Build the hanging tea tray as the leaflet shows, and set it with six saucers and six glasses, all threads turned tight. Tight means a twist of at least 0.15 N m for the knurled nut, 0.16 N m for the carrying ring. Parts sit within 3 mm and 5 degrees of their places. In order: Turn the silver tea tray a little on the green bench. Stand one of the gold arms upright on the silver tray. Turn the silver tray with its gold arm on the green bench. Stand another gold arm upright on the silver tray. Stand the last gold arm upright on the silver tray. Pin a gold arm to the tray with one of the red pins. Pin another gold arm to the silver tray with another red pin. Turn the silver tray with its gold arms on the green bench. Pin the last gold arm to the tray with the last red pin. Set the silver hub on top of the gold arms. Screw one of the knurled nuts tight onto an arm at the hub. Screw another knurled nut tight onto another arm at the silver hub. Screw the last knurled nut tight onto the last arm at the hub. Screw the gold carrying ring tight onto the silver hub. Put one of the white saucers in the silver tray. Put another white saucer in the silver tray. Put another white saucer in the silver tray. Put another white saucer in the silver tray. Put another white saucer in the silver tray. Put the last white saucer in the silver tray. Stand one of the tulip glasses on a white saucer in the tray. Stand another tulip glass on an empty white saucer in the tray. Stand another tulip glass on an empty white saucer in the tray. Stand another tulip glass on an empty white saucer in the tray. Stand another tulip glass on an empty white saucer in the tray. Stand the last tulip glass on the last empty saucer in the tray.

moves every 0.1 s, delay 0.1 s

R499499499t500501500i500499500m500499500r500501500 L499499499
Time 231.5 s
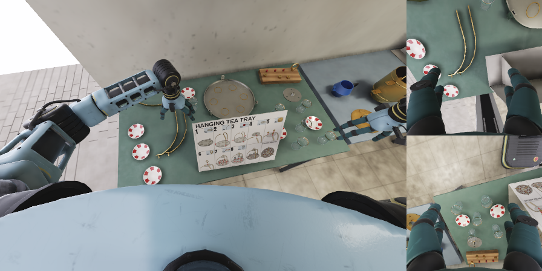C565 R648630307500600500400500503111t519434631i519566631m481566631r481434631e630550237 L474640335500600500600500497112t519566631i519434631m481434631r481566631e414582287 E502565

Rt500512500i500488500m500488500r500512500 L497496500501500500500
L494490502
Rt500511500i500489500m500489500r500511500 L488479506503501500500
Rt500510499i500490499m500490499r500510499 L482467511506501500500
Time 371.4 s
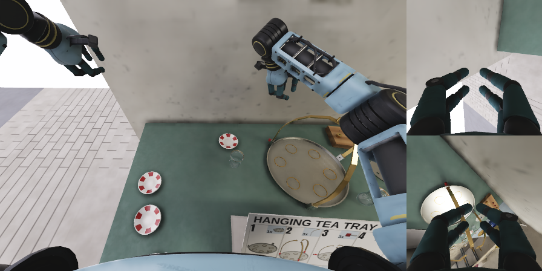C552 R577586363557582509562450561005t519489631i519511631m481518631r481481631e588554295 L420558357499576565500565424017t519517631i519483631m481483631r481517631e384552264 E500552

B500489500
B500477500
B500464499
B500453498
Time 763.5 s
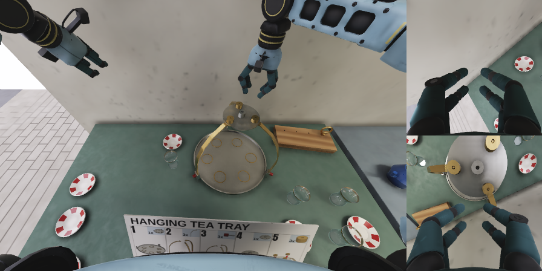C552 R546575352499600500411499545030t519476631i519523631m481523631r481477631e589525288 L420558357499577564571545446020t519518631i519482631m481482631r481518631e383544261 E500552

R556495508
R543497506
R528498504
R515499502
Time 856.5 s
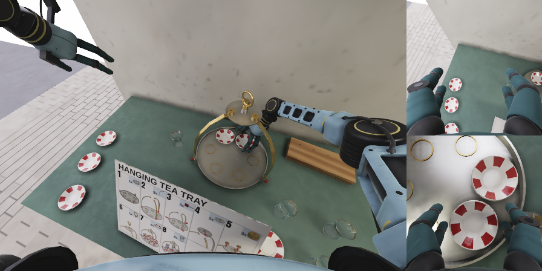C552 R551650355457590495489500599108t519438631i519562631m481559631r481441631e592568291 L415557355501581559600505492108t518562631i519438631m481438631r481562631e382544260 E500552

R513476501e507487499 L457511472480535511500
R520479501e507489498 L455522471480540509500
R525482502 L456534472481542507500
R530485503 L458546473484542503500
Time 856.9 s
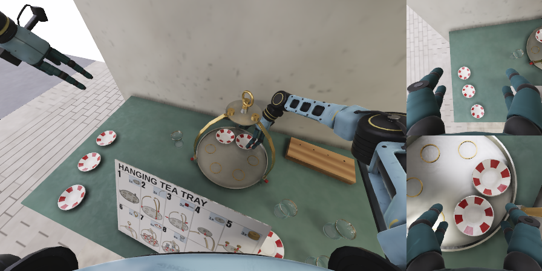C552 R555643356457590495488500599108t519438631i519562631m481559631r481441631e595563290 L402561346510592539588510453108t518562631i519438631m481438631r481562631e381544257 E500552

R532486504 L460556474487541500500
R532485504500502501500 L463563476490539498500
R530481504500506501500 L466568477493536496500
R527474503501513502500 L470572479496533495500
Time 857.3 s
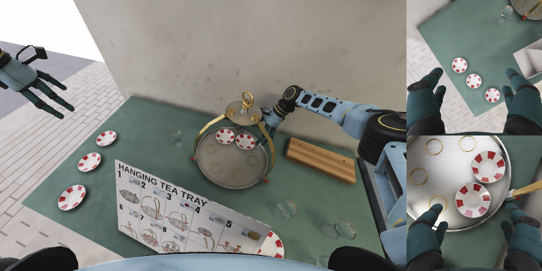C552 R564639357457590495488500599108t519438631i519562631m481559631r481441631e597562289 L390577338521596519562502422108t518562631i519438631m481438631r481562631e380548254 E500552

R523465503502521502500 L472574480499530494500
R520452503504530504500 L475575482501527493500
R517442502505538505500e540467464 L476575483502524493500e502512503
R515434501505542506500 L479575485503522494500e506517513
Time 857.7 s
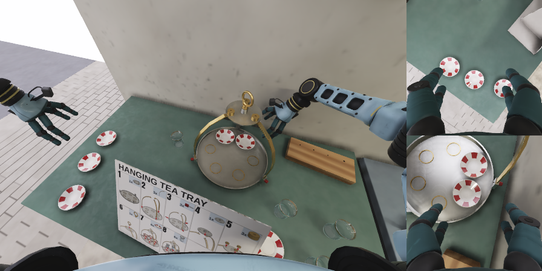C552 R573627360455589509514497599108t519438631i519562631m481559631r481441631e606556283 L380604331534594506527496404108t518562631i519438631m481438631r481562632e379553253 E500552

R513430499505544506500 L481573486504519495500
R512427498505543507500 L485569488504515496500
R512427497505542507500 L490563491503512497500
R511426497505541507500 L496551494
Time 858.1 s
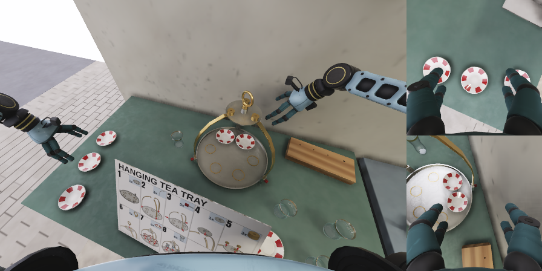C552 R578604361461585535559494581108t519438631i519562631m481559631r481441631e618545270 L374628327541591501506498400108t518562631i519438631m481438631r481562632e381559257 E500552

R511426496505541506500 L500540497502504499500
R510425496504542506500 L502527498
R510426495504542506500 L502518499
R509430495504540506500e498479492 L502509499
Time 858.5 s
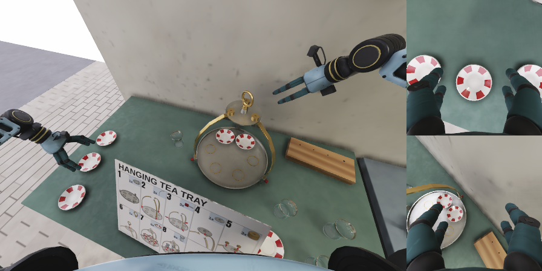C552 R581580360476581554589495545108t519438631i519562631m481559631r481441631e623539260 L374641326543590500501500400108t518562631i519438631m481438631r481562632e384566262 E500552

R508438495504536505500e495478497 L501504499500500501500
R506452495503528503500
R504465496502520502500
R503480498501512501500
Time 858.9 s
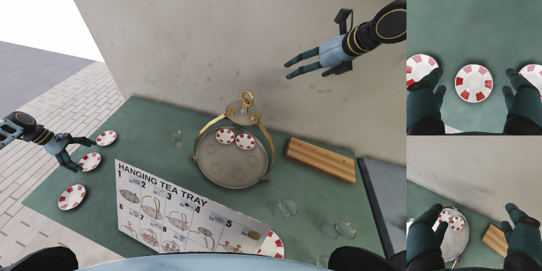C552 R584562359493577563599499512108t519438631i519562631m481559631r481441631e623533257 L374643326543590500501500400108t518562631i519438631m481438631r481562632e385567262 E500552

R502490499
L501499499
hold
hold
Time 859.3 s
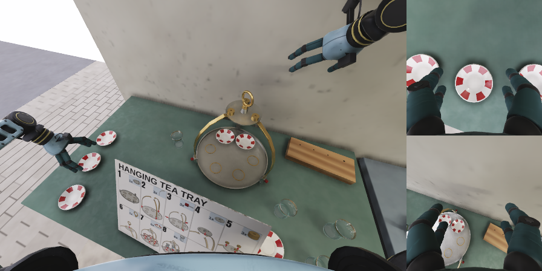C552 R585557359499577564600500501108t519438631i519562631m481559631r481441631e622531258 L374642326542591500501500400108t518562631i519438631m481438631r481562632e385567262 E500552

L501502499
L502504499
L503509499
L503513499
L504517499
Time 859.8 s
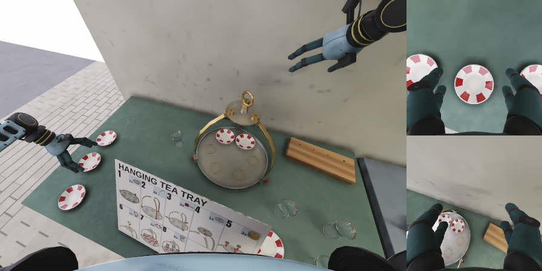C552 R585557359499577564600500501108t519438631i519562631m481559631r481441631e621531258 L375644326543591500501500400108t518562631i519438631m481438631r481562632e385568263 E500552

L504519499
L504518500
L503516499
L503513499
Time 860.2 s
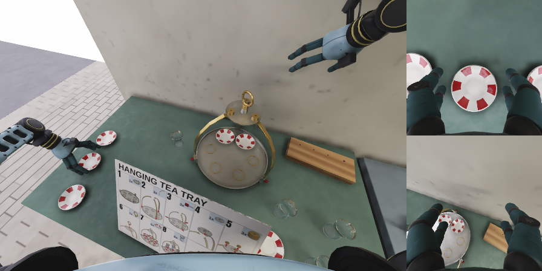C552 R585557359499577564600500501108t519438631i519562631m481559631r481441631e621531258 L376651326543590500501500400108t518562631i519438631m481438631r481562632e387571265 E500552

L502509499
hold
hold
hold
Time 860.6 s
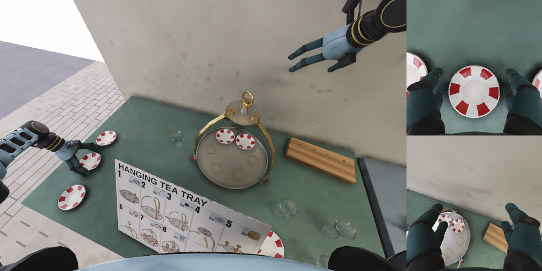C552 R585557359499577564600500501108t519438631i519562631m481559631r481441631e621531258 L376654326543590500501500400108t518562631i519438631m481438631r481562632e389573266 E500552

hold
Lm500506501r500495500
Lm500516504r500484504
Lm500516503r500484503
Lm500517502r500483502
Lm500517502r500483502
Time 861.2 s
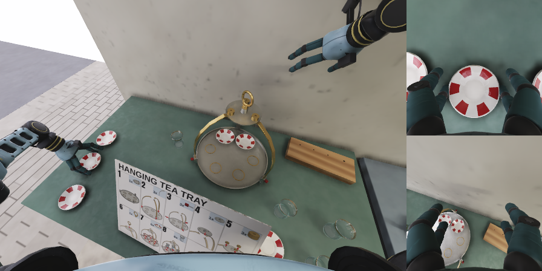C552 R585557359499577564600500501108t519438631i519562631m481559631r481441631e621531258 L376654326542591500501500400108t518562631i519438631m481447633r481553633e389573266 E500552

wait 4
L501496499
L501492499
L500485499
L500478498
L501472498
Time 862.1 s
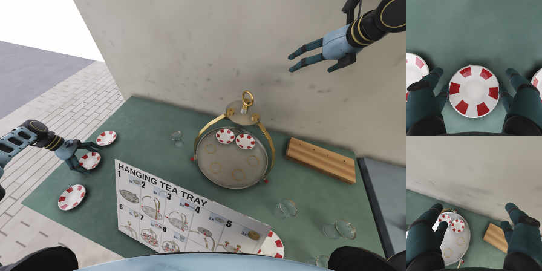C552 R585557359499577564600500501108t519438631i519562631m481559631r481441631e622531258 L376652327542591500501500400108t518562631i519438631m481447633r481553634e388572265 E500552

L502467499
L508466502501502501500e490480488
L515468507502504504500
L525474516505508508500
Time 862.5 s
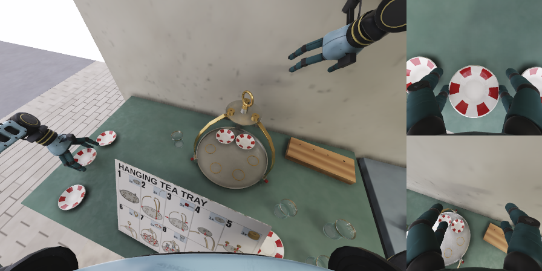C552 R585557359499577564600500501108t519438631i519562631m481559631r481441631e622531258 L377642327542591501501500400108t518562631i519438631m481447633r481553634e384567261 E500552

L533482525507513512500
L537490535511519518500
L537497542514525523500
L531500546516530527500
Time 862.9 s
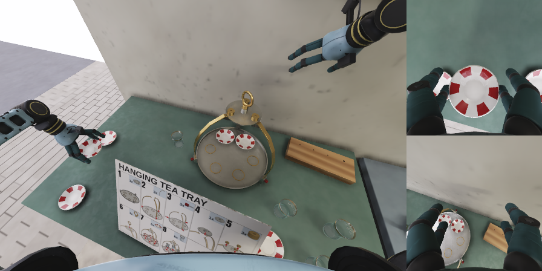C552 R585558359499577564600500501108t519438631i519562631m481559631r481441631e622531258 L385636334530595502488506401108t518562631i519438631m481447633r481553634e383562261 E500552

L525501548517533529500
R500499498 L520499549517535529500
L517496550517536529500e519498528
L516492550516537529500
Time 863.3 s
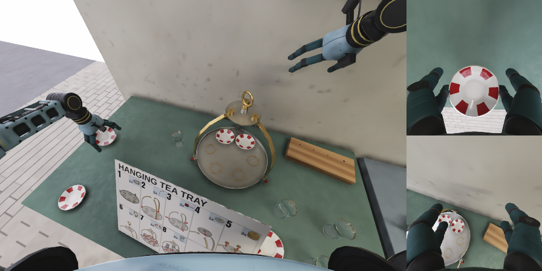C552 R584558359499577564600500501108t519438631i519562631m481559631r481441631e621531258 L393637349503599513452513413108t518562631i519438631m481447633r481553634e387563268 E500552

L516488550516537530500
L518485549515537529500
L520483548515537529500
L524480547514538529500
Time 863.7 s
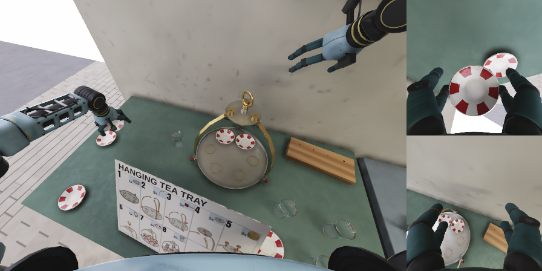C552 R584558359499577564600500501108t519438631i519562631m481559631r481441631e621531258 L397635364483594530422506438108t518562631i519438631m481447633r481553634e393562276 E500552

L527479546514538529500
L531477545513538529500
L535476543513538529500e520496517
L539475540513538529500e519495515
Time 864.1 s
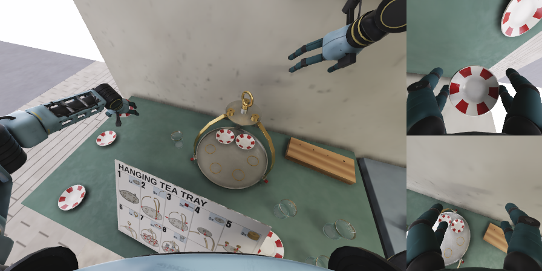C552 R584558359499577564600500501108t519438631i519562631m481559631r481441631e621531258 L404628381473580553404484475108t518562631i519438631m481447633r481553634e399561281 E500552

L542475537513538530500e519495514
L546474533513538530500
L549475530512538530500
L553476526512538529500
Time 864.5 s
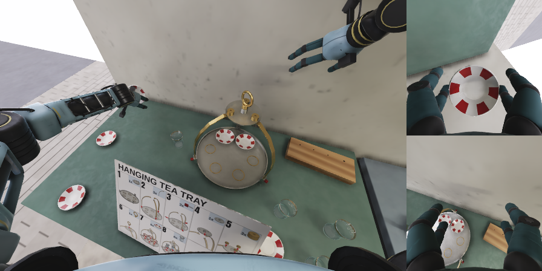C552 R584557359499577564600500501108t519438631i519562631m481559631r481441631e621531257 L419619396478561576415450515108t518562631i519438631m481447633r481553634e405560286 E500552

L555477522512538529500
L557479517513538529500
L558480512513538530500
L559483507513538530500
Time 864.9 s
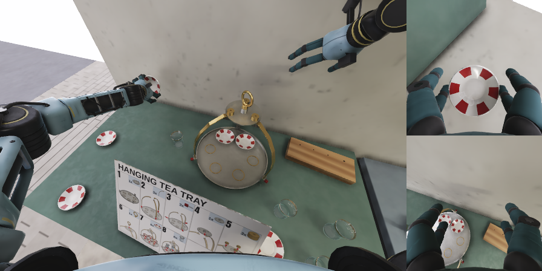C552 R584557359499577564600500501108t519438631i519562631m481559631r481441631e621531257 L437611405496546589447424537108t518562631i519438631m481447633r481553634e410558290 E500552

L560485504513538530500
L560488499513538529500
L560490494514537529500
L558493489514537529500
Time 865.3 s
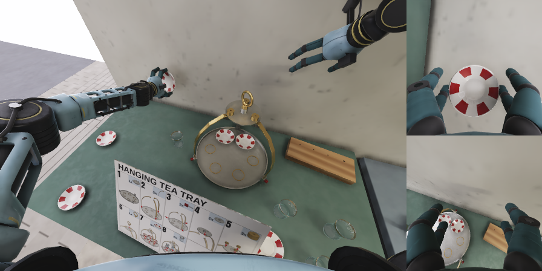C552 R584557359499577564600500501108t519438631i519562631m481559631r481441631e621531257 L454606407518537591487409539108t518562631i519438631m481447633r481553634e415558292 E500552

L557496485514537529500
L554500482514538529500
L552503478514538529500
L547506475514538529500
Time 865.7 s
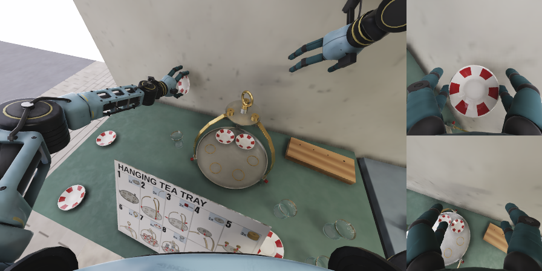C552 R584557359499577564600500501108t519438631i519562631m481559631r481441631e621531257 L474604404543534584531407522108t518562631i519438631m481447633r481553634e419559294 E500552

L544508471514538529500
L539511468514537529500
L536513466513538528500
L531516465513538528500
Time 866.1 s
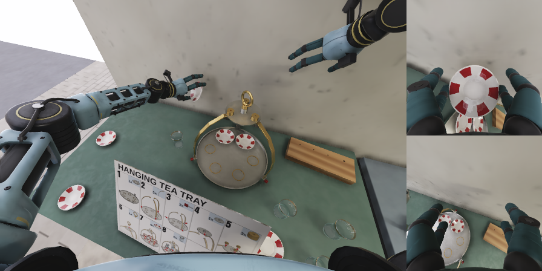C552 R584557359499577564600500501108t519438631i519562631m481559631r481441631e621531257 L491606396563540567562422488108t518562631i519438631m481447633r481553634e422560295 E500552

L526518464513538528500
L520519463512538528500
L515520463512539528500
L509521463511539529500
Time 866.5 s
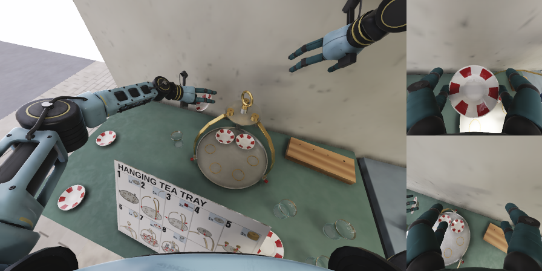C552 R584557359499577564600500501108t519438631i519562631m481559631r481441631e621531257 L502613383572556542569452446108t518562631i519438631m481447633r481553634e426560296 E500552

L503522464511539529500
L497522465510539529500e519490504
L493522467509538528500e520489504
L492522468508534526500
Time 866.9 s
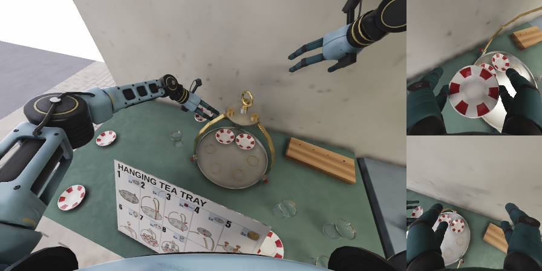C552 R584557359499577564600500501108t519438631i519562631m481559631r481441631e621531257 L505620371564574520549481415108t518562631i519438631m481447633r481553634e431558297 E500552

L493522470507529523500
L498523472505522517500
L505524474503515512500
L511524475501509507500
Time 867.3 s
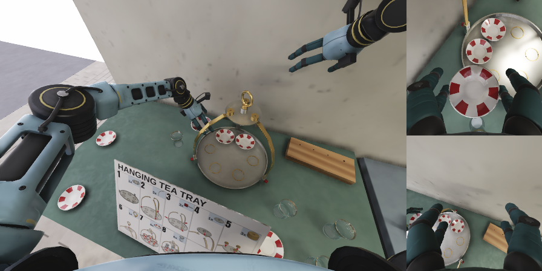C552 R584557359499577564600500501108t519438631i519562631m481559631r481441631e621531257 L503628362547588508520498402108t518562631i519438631m481447633r481553634e435554298 E500552

L515525476
L517525476
L518525476
L517522478
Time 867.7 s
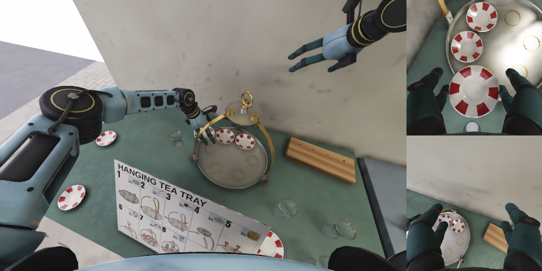C552 R584557359499577564600500501108t519438631i519562631m481559631r481441631e621531257 L507635355542590505512500401108t518562631i519438631m481447633r481553634e437556298 E500552

L515519480
L511515485
L508511489
L504506493
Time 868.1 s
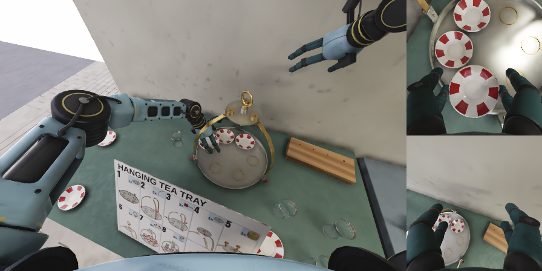C552 R584557359499577564600500501108t519438631i519562631m481559631r481441631e621531257 L513644348542591505512500401108t518562631i519438631m481447633r481553634e440558298 E500552

L501502496
hold
hold
hold
hold
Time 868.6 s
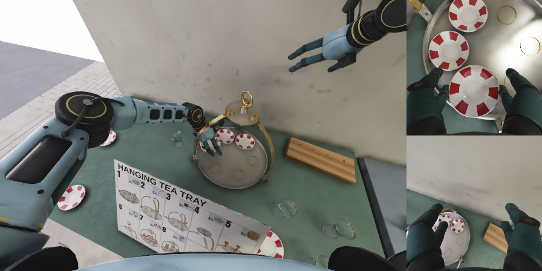C552 R584557359499577564600500501108t519438631i519562631m481559631r481441631e621531258 L514645346542591505512500401108t518562631i519438631m481447633r481553634e441558298 E500552

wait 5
L498499499
hold
hold
hold
L499502499
L499505499
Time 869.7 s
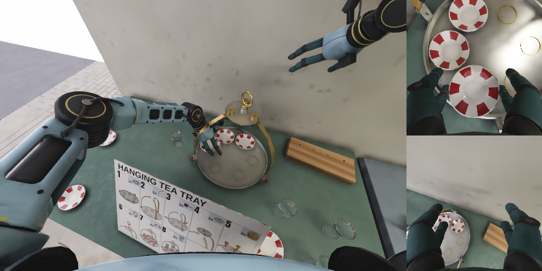C552 R584557359499577564600500501108t519438631i519562631m481559631r481441631e621531257 L514645347542591505512500401108t518562631i519438631m481447633r481553634e440558298 E500552

L499510499
L499513498
L499513498500500501500
L499511499
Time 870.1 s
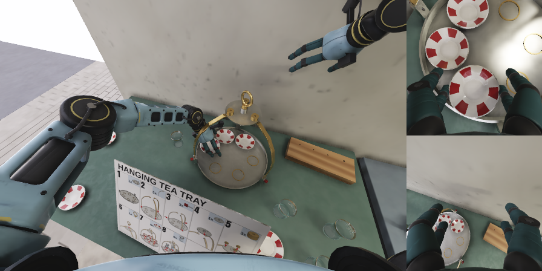C552 R584557359499577564600500501108t519438631i519562631m481559631r481441631e621531257 L514649346542591505512500401108t518562631i519438631m481447633r481553634e441561298 E500552

hold
hold
hold
hold
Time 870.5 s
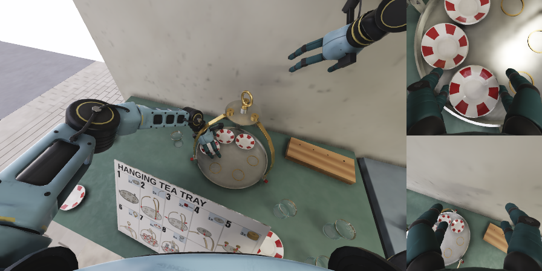C552 R584557359499577564600500501108t519438631i519562631m481559631r481441631e621531258 L514651347541591505512500401108t518562631i519438631m481447633r481553634e442563298 E500552

hold
L499501499
L500502499500500499500
L500504499
L500503499
L499502498
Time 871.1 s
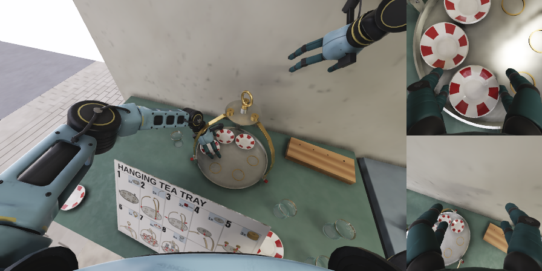C552 R584557359499577564600500501108t519438631i519562631m481559631r481441631e621531258 L514652347542591505512500401108t518562631i519438631m481447633r481553634e442564298 E500552

hold
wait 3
Lm500495500r500505500
hold
Lm500495500r500505500
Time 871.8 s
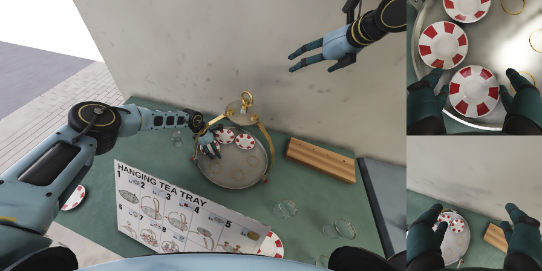C552 R584557359499577564600500501108t519438631i519562631m481559631r481441631e621531258 L514653346542591505512500401108t518562631i519438631m481446634r481554634e442564298 E500552

Lm500495499r500505499
L499500499m500498499r500502499
Lm500499498r500501498
Lm500499498r500501498
Lm500500499r500500499
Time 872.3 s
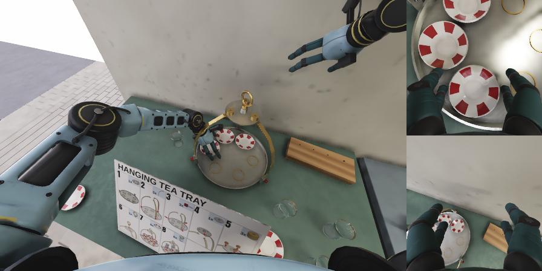C552 R584557359499577564600500501108t519438631i519562631m481559631r481441631e621531258 L514653347542591505512500401108t518562631i519438631m481440633r481560633e442564298 E500552

Lm500501499r500499499
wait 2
Rm500503500r500497500 L500496499
L499492499
L499485500
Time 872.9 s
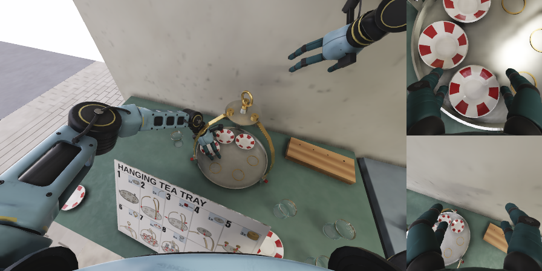C552 R584557359499577564600500501108t519438631i519562631m481559631r481441631e621531258 L514653347542591505512500401108t518562631i519438631m481442631r481558631e443564298 E500552

L498479501
L496473504
L492471506
L488471511
